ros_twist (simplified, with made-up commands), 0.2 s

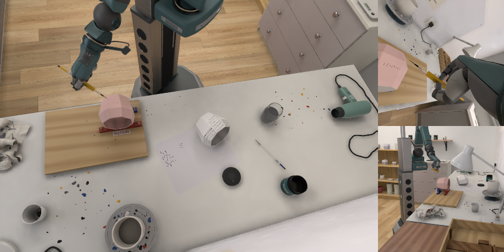R 33 -558 229, -27 -27 -92, 29 -94 19, 3, tips 18 31 106, 19 55 108, 6 42 69. Base. Camera 507 -721 891, -15 38 -91, 79 60 12

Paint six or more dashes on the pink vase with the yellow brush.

twist: {linear: {x: 0.002, y: 0.000, z: 0.000}, angular: {x: 0.00, y: 0.00, z: 0.00}}
gripper: {position: 0.001}
thumb: {thumb_x: 0.000, thumb_y: 0.000, thumb_z: 0.000}
index: {index_x: 0.000, index_y: 0.000, index_z: 0.000}
middle: {middle_x: 0.000, middle_y: 0.000, middle_z: 0.000}
cmd_vel: {linear: {x: -0.110, y: -0.002}, angular: {z: 0.20}}
